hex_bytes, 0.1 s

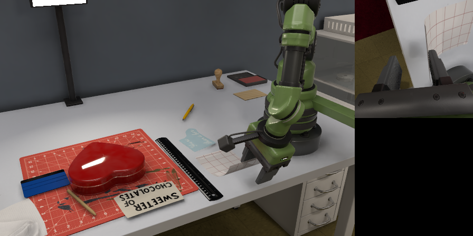R 170 424 638, -16 93 32, -42 -36 83, 49. Camera 485, -1 43 90, 100 2 0

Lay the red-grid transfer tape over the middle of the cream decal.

82F88F6F08B97EC8AABE9
